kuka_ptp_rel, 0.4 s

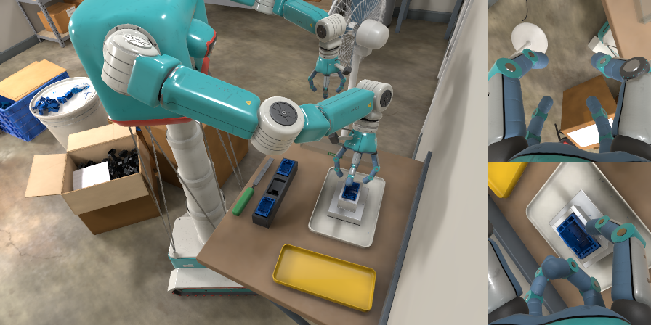R joints 61 27 -61 57 54 -106 -29, 515 -279 124, -18 -43 -89, 35 81 -46, 71, tips 0 -102 103, 31 0 124, 0 -17 79, -31 0 123. L joints 60 27 -61 76 -115 87 -46, 500 119 127, 1 -3 -100, -21 -98 2, 64, tips 0 39 123, 39 0 123, 0 -39 123, -39 0 123. Torso joints 613. Base. Camera 313 -865 813, -9 69 -72, 99 3 -10

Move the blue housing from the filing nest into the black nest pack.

R: PTP_REL {A1 -0.08, A2 0.09, A3 0.16, A4 0.25, A5 0.04, A6 -0.25, A7 0.63}
R: GRIP(71.6)
L: PTP_REL {A1 -0.09, A2 0.20, A3 0.02, A4 0.53, A5 -0.05, A6 0.09, A7 0.28}
SET_base({forward 0.2, left -0.1, turn_left 0.09})
